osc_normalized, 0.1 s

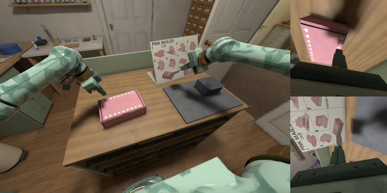R 562 -391 1051, 67 19 -72, -69 -20 -70, 0. L 561 71 989, 3 -30 -95, 99 11 0, 0. Base. Head -18 47. Camera 151 -25 1349, 65 -21 -73, -31 -95 0

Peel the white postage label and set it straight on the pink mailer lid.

[0.025, 0.178, -0.001, -0.001, 0.001, 0.007, 1.00, 0.000, 0.000, 0.000, 0.000, 0.000, 0.000, 1.00, 0.000, 0.000, 0.000, 0.000, 0.000]
